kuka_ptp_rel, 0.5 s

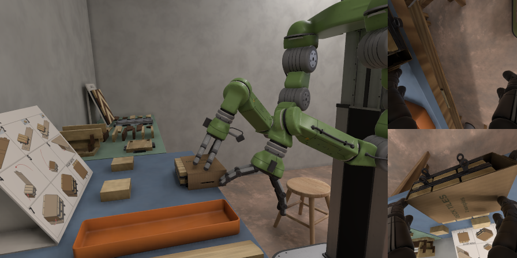R joints -31 13 27 89 110 134 81, 570 -2 863, 46 -11 -88, 33 94 6, 126, tips 18 -87 138, 18 89 137, -18 88 138, -18 -88 138. L joints -9 -30 41 106 141 109 136, 467 153 778, 47 -1 -88, -84 29 -45, 126, tips 18 96 131, 18 -96 132, -18 -96 132, -18 95 133. Torso joints 609. Base. Camera 749 767 1125, -19 -96 -19, -98 20 -4

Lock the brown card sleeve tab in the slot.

R: PTP_REL {A1 0.52, A2 -0.36, A3 0.17, A4 0.58, A5 0.49, A6 0.06, A7 -0.24}
R: SET_thumb({thumb_x 0.2, thumb_y -1.1, thumb_z 0.1})
L: PTP_REL {A1 -1.15, A2 0.08, A3 2.16, A4 0.30, A5 -2.44, A6 3.72, A7 -1.07}
L: GRIP(125.7)
